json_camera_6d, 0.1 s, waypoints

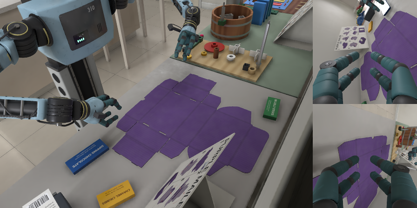R -156 24 845, 52 3 86, 33 -93 -16, 20, tips 19 -18 131, 19 18 131, -19 18 131, -19 -18 131. L 104 -201 938, -26 85 -47, -22 42 88, 20, tips 19 18 131, 19 -18 131, -19 -18 131, -19 18 131. Base. Camera 1486, -8 -73 -67
{"right": {"position": [-0.156, 0.024, 0.845], "rotation": [-0.792, -0.363, 0.492, 0.325, -0.931, -0.163], "gripper": 0.020, "thumb": [0.019, -0.018, 0.131], "index": [0.019, 0.018, 0.131], "middle": [-0.019, 0.018, 0.131], "ring": [-0.019, -0.018, 0.131]}, "left": {"position": [0.104, -0.201, 0.938], "rotation": [-0.939, -0.333, -0.082, -0.225, 0.418, 0.880], "gripper": 0.020, "thumb": [0.019, 0.018, 0.131], "index": [0.019, -0.018, 0.131], "middle": [-0.019, -0.018, 0.131], "ring": [-0.019, 0.018, 0.131]}, "base": [0.000, 0.000, 0.000]}

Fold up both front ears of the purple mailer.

{"right": {"position": [-0.156, 0.024, 0.845], "rotation": [-0.792, -0.362, 0.492, 0.325, -0.932, -0.163], "gripper": 0.020, "thumb": [0.019, -0.018, 0.132], "index": [0.019, 0.018, 0.131], "middle": [-0.019, 0.019, 0.131], "ring": [-0.019, -0.018, 0.131]}, "left": {"position": [0.089, -0.196, 1.023], "rotation": [-0.879, -0.322, 0.351, 0.273, 0.262, 0.926], "gripper": 0.020, "thumb": [0.019, 0.018, 0.131], "index": [0.019, -0.018, 0.132], "middle": [-0.019, -0.017, 0.131], "ring": [-0.019, 0.018, 0.132]}, "base": [0.000, 0.000, 0.000]}
